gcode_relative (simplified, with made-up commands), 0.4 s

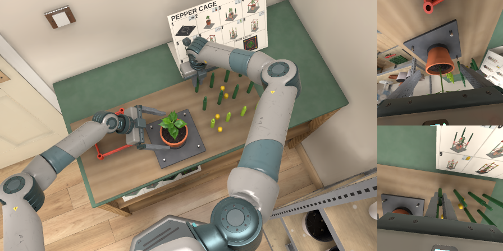R 608 -497 108, 0 0 -100, -18 -98 0, 15. L 496 -271 136, -29 -64 -71, 91 -42 1, 128. Base. Camera 114 -140 1428, 26 -16 -95, -54 -84 0

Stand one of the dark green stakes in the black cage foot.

T1 G91 G1 X-8.0 Y47.4 Z53.4 A-0.1 B-0.3 C2.7 S0.0
T2 G91 G1 X34.2 Y52.9 Z8.0 A4.6 B-6.7 C-11.9 S127.6
